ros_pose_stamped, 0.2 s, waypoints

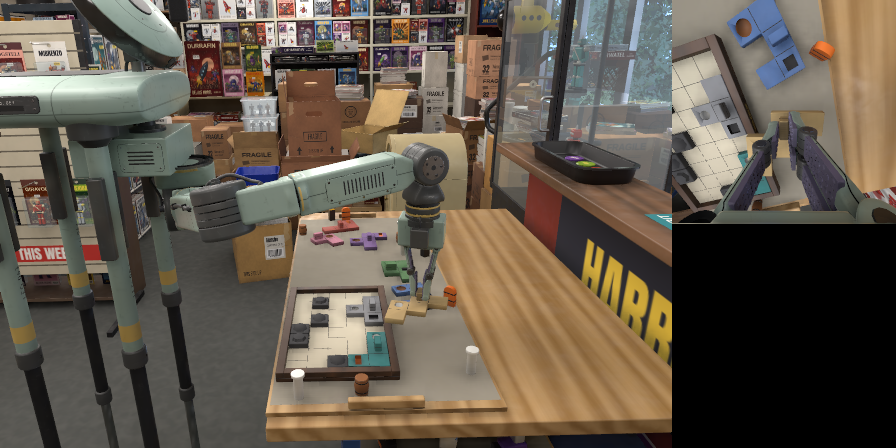R 728 -237 93, 1 0 -100, 96 -29 1, 11. Base. Camera 565 -1132 550, 0 94 -34, 100 -1 -2
pose: {position: {x: 0.7275, y: -0.2373, z: 0.0925}, orientation: {x: 0.802, y: 0.597, z: 0.001, w: 0.004}}
gripper: {position: 0.0111}
base: {forward: 0.0000, left: 0.0000, turn_left: 0.000}

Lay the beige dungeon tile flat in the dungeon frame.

pose: {position: {x: 0.6657, y: -0.2376, z: 0.1105}, orientation: {x: 0.770, y: 0.638, z: -0.001, w: 0.001}}
gripper: {position: 0.0002}
base: {forward: -0.0002, left: -0.0002, turn_left: 0.000}
